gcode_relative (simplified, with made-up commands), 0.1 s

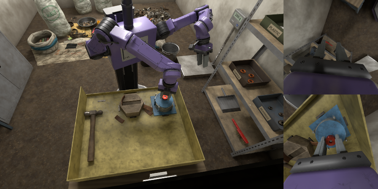R 514 12 101, 0 0 -100, 66 75 0, 30. L 457 297 188, 42 5 -91, -91 6 -42, 35. Base. Camera 835 -303 756, -50 25 -83, 45 89 0

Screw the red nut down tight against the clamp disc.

T1 G91 G1 X0.2 Y0.6 Z-0.1 A-0.4 B0.1 C10.1 S40.5
